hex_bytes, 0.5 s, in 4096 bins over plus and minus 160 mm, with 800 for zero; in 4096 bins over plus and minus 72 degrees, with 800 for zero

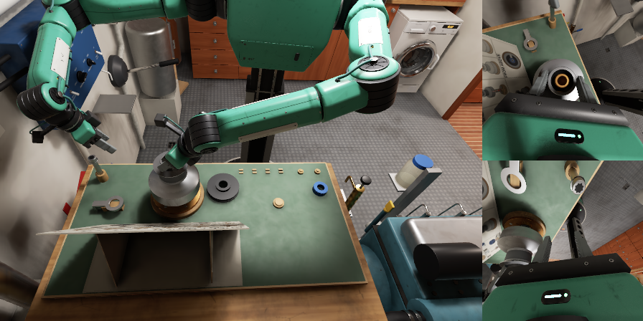R -367 590 552, 33 91 26, -62 0 79, 48. L -169 577 488, -55 79 28, 45 -1 89, 58. Base. Camera 1685, 4 76 65, 100 -6 0

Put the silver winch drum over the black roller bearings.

8008008008008008009056ED7FF96380080080092E800800800
